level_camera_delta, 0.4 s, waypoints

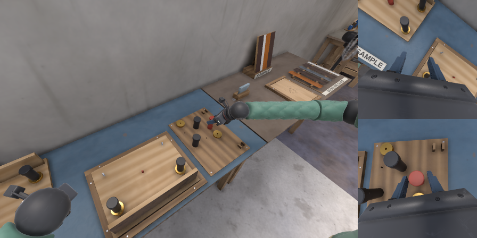R 218 723 663, -45 79 42, 68 0 74, 50. L -353 558 153, -45 84 29, 54 0 84, 56. Base. Camera 795, 2 74 68, 100 -3 0

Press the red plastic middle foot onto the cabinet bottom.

R500528499500500500500 L500500500500500500501 B500501500
